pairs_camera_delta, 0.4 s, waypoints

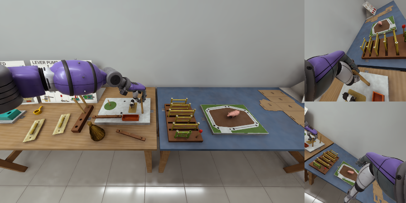R 401 -27 140, 0 71 70, 0 -70 71, 96, tips 15 -12 123, 21 106 124, 4 106 125, -13 107 122. L -66 -7 591, 6 70 71, -77 49 -42, 2, tips 15 -37 124, 24 -57 126, 6 -51 125, -10 -43 56. Base. Head 0 45. Camera 551, 0 -71 -70

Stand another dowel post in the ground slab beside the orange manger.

R: position x=+0 y=+0 z=+1 rotation rx=-0.1 ry=+0.1 rz=-0.1 | L: position x=-1 y=+0 z=+1 rotation rx=+0.0 ry=-0.1 rz=+0.1 grip=+1 thumb thumb_x=+0 thumb_y=+1 thumb_z=+0 index index_x=+0 index_y=-1 index_z=+0 middle middle_x=+0 middle_y=-1 middle_z=+0 ring ring_x=+0 ring_y=+1 ring_z=+0 | base forward=+1 left=+0 turn_left=+0.0
